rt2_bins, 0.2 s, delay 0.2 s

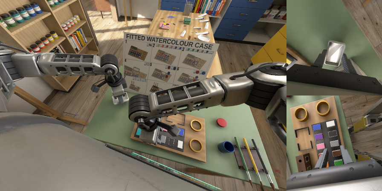R 231 2 59, 2 -37 -93, -100 -7 0, 39. L 350 241 46, 0 0 -100, 76 65 0, 49. Base. Head 20 56. Camera 107 25 509, 53 19 -83, 34 -94 0

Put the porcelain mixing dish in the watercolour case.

0 137 87 131 145 131 148 112 128 87 136 128 128 104 165 128 128 128 128 128
